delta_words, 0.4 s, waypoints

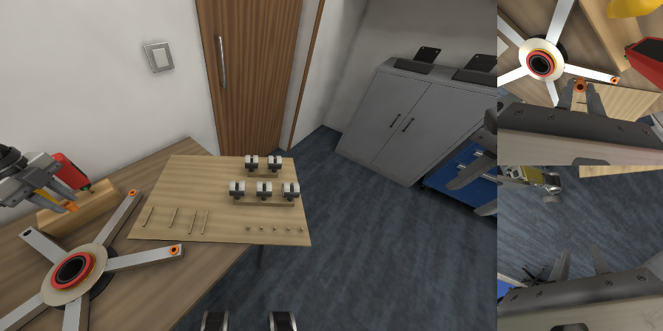R 360 225 150, 0 100 0, -11 0 99, 37. L -454 358 217, 12 99 -1, 10 0 100, 24. Base. Head 0 46. Camera 526, 0 72 69, 100 0 0

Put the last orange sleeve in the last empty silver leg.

R right 0 tipaway 0 L left 93 up 14 near 35 ccw 1 tipright 2 close 23
